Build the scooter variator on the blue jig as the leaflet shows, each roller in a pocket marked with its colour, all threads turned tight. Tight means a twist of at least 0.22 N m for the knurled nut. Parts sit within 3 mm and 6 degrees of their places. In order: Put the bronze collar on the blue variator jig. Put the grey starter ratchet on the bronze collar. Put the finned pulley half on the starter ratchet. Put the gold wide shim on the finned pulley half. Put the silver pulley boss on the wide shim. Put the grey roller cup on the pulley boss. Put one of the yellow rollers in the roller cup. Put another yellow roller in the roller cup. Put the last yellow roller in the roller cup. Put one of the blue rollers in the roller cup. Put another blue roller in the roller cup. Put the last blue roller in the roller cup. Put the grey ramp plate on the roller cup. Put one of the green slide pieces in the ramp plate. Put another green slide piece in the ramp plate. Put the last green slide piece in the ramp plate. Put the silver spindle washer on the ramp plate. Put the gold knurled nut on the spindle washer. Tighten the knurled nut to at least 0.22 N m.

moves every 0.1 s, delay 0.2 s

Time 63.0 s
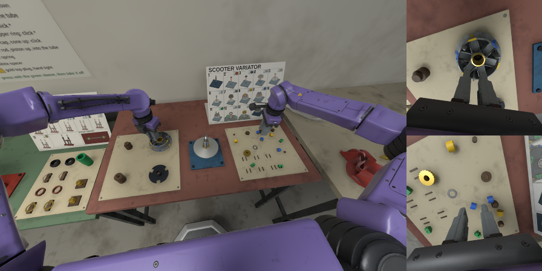C553 R573636357500600500504500600028e617564288 L442635347500600501596500471018e404543281 E491553

L487500505500478500500
L489500505500480500500
L491500504500485500500
L494500503500490500500
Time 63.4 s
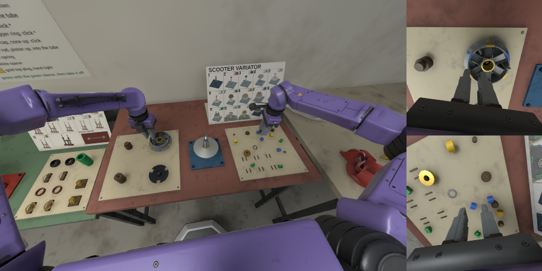C553 R573636357500600500504500600028e617564288 L437635348500600500600500499018e405542281 E491553

L496500501
L498500500500498501500
hold
hold
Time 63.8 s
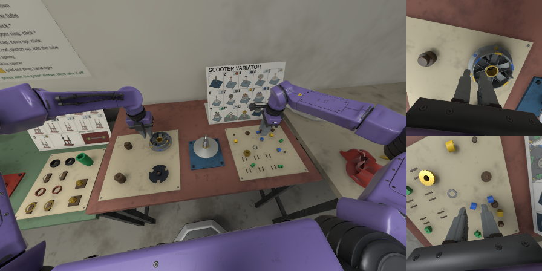C553 R573636357500600500504500600028e617564288 L434635350500600500599500514018e405542281 E491553

hold
L500509500
L500517500500500499500
L500524500
